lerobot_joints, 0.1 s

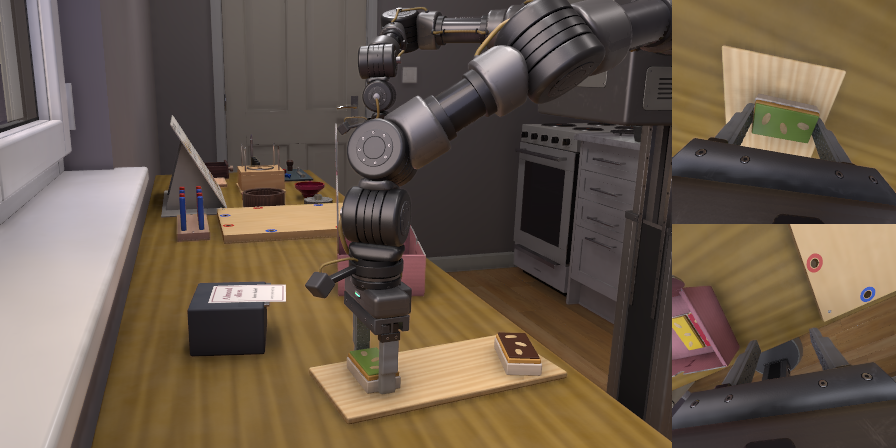R joints 94 38 -112 111 -70 -4 -13, 476 -270 945, 0 0 -100, -10 -99 0, 70. L joints 82 32 -127 51 -51 18 -49, 606 440 824, 0 0 -100, 22 -98 0, 77. Torso joints 815. Camera 741 1196 1206, -11 -97 -23, -99 11 0
{"right_j1.pos": 94.1, "right_j2.pos": 37.9, "right_j3.pos": -112.4, "right_j4.pos": 110.6, "right_j5.pos": -70.2, "right_j6.pos": -4.1, "right_j7.pos": -12.7, "right_grip.pos": 63, "left_j1.pos": 81.6, "left_j2.pos": 32.1, "left_j3.pos": -126.8, "left_j4.pos": 51.5, "left_j5.pos": -51.3, "left_j6.pos": 18.2, "left_j7.pos": -49.2, "left_grip.pos": 70, "t1.pos": 815.3}

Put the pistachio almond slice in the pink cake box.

{"right_j1.pos": 94.1, "right_j2.pos": 37.9, "right_j3.pos": -112.4, "right_j4.pos": 110.6, "right_j5.pos": -70.2, "right_j6.pos": -4.1, "right_j7.pos": -12.7, "right_grip.pos": 63, "left_j1.pos": 83.1, "left_j2.pos": 33.0, "left_j3.pos": -126.5, "left_j4.pos": 53.8, "left_j5.pos": -52.4, "left_j6.pos": 17.5, "left_j7.pos": -48.8, "left_grip.pos": 69, "t1.pos": 815.5}
